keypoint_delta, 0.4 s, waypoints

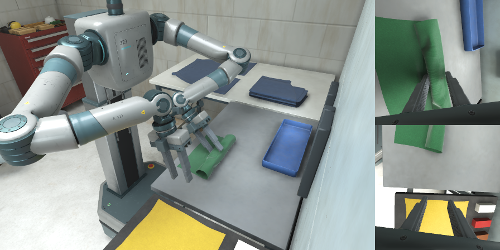R -36 580 578, 22 96 -14, 81 -27 -53, 49. L 102 673 821, 58 71 -39, 60 -70 -39, 40. Base. Camera 707, -2 55 83, 100 3 0

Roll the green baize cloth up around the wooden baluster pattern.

R499500501501500497501498498 L536463476447573538417535558 B500499500
